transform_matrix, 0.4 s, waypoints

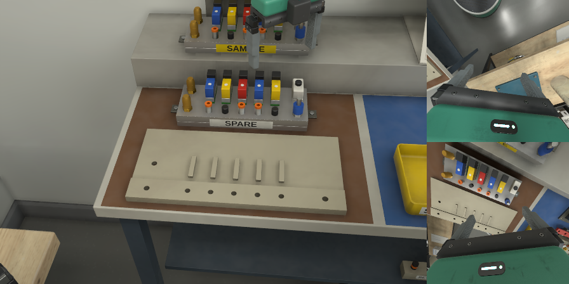R 596 -316 172, 0 0 -100, -37 -93 0, 110. L 497 315 220, 0 0 -100, 0 100 0, 110. Base. Camera 226 255 636, 49 -50 -72, -75 -66 -5
right matrix: 0.928 -0.372 -0.001 0.596 -0.372 -0.928 0.005 -0.316 -0.003 -0.004 -1.000 0.172; gripper: 0.110
left matrix: -1.000 0.000 -0.002 0.497 0.000 1.000 0.000 0.315 0.002 0.000 -1.000 0.220; gripper: 0.110
base: 0.000 0.000 0.000

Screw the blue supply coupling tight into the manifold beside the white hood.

right matrix: 0.857 0.515 0.000 0.616 0.515 -0.857 0.003 -0.299 0.002 -0.003 -1.000 0.227
left matrix: -1.000 0.000 -0.001 0.497 0.000 1.000 -0.001 0.315 0.001 -0.001 -1.000 0.220
